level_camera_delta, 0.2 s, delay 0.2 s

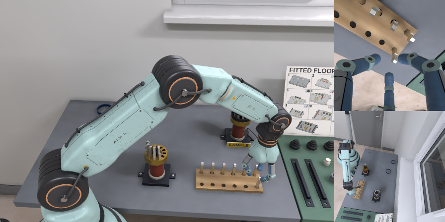R 308 797 668, -1 100 0, 100 1 -2, 36, tips 0 -26 147, 23 13 147, -23 13 146. Base. Camera 1755, 0 62 79, 100 1 0

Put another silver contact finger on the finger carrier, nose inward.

R505529500500505499501i500500500m500500500 B500500500
